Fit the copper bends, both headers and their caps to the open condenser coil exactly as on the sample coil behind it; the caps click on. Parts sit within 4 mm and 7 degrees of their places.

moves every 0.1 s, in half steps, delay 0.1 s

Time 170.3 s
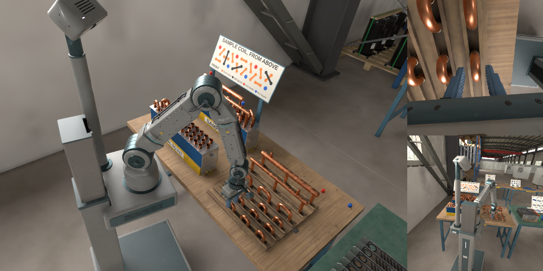C540 R548767452500600500422500438034e510629458

hold
hold
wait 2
R500486500
R498470501
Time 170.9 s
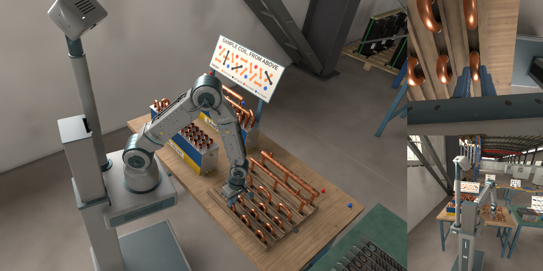C540 R548767452500600500422500438015e510629458

R495440509500498500500
R487416521500494500500
R475412543500484500500
R462424564500474500500
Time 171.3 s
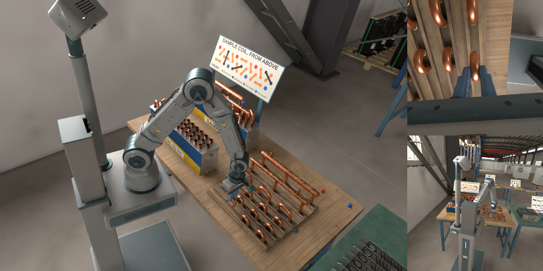C540 R547757454500600500423500436015e501622460

R457440573500466500500
R457448573501462502500
R458452570501460502500
R458452570501460502500
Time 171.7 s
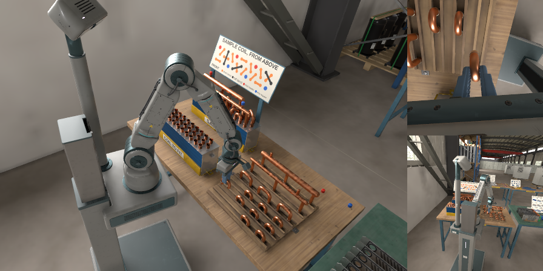C540 R539743468500600500439500421015e485614465

R458450570500460500500
R458450570500460500500
R460452569501460502500
R459456572501460502500
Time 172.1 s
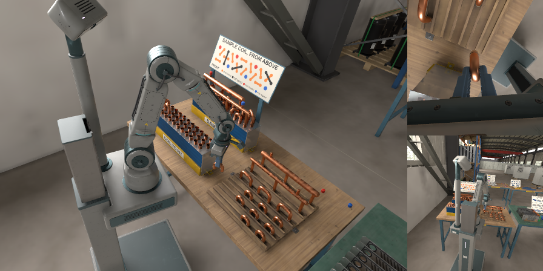C540 R530733482501600499464500407015e472609467

R458460575503460501500
R456464576502460499500
R455472576500460500500
R455478578500460500500
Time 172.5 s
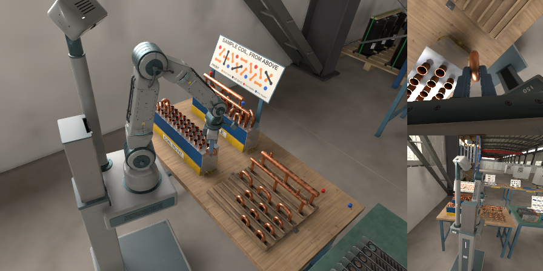C540 R521724497500600500491500400015e462607467

R454486581501460502500
R452490582501460502500
R452492582501460502500
R453492583500460500500
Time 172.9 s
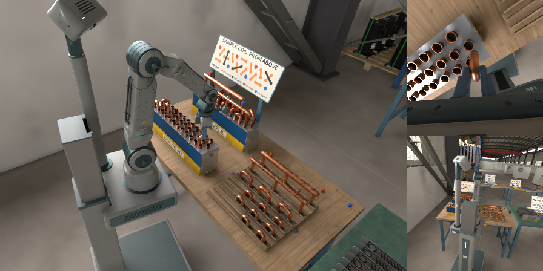C540 R511721514500600500520500402015e459607469

R452492582500462500500
R452492582501462502500
R454492581501460502500
R454494581502460499500
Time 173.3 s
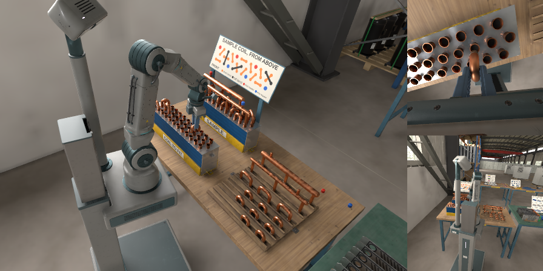C540 R502719531500600499546499411015e461608473

R452494582502460499500
R452492582501460502500
R452492582501460502500
R452492582500460500500
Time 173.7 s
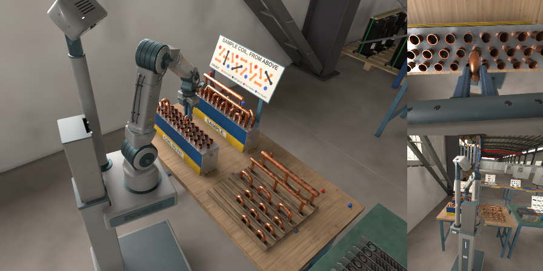C540 R492718547500600500569500428015e465610480

R451492584502460499500
R452494586500460500500e530522550
R450496587500466500500
R450500587500474500500
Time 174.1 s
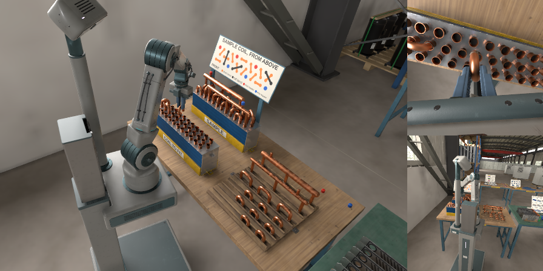C540 R482716565500600500587500450015e470613489

R458520570503484501500
R473544544503492501500
R491550519
R498538505500500500500
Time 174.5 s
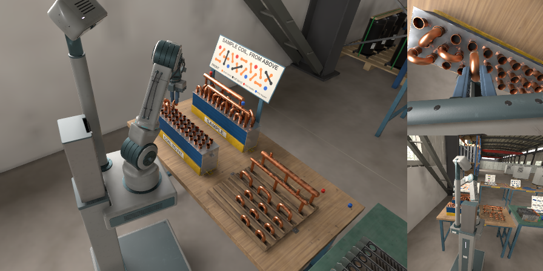C540 R473720579500600500593500462015e474619501

R500520500
hold
hold
hold
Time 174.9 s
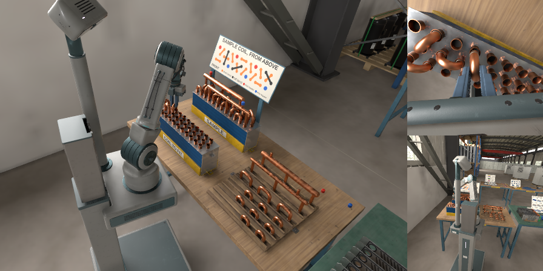C540 R473725580500600500593500462015e475621504

R502504499
R502512499
R502520499
R502524499
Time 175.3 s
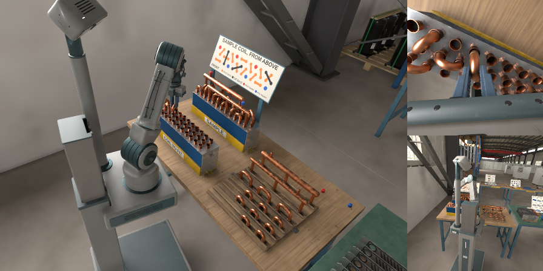C540 R473727579500600500593500462015e476621505

R502522499
R502516499
R500508500
hold
